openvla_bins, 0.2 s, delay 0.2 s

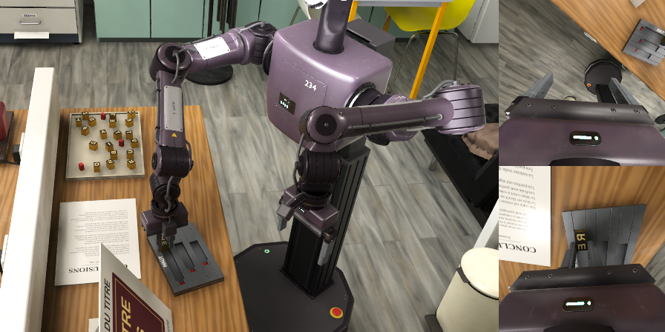R -223 207 1557, -10 76 64, 89 -23 40, 21. L 111 158 1240, -10 76 64, -67 -53 52, 110. Base. Camera 2029, 10 -76 -64

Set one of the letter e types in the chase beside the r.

128 128 128 128 128 128 77 128 128 128 128 128 128 255 128 128 128
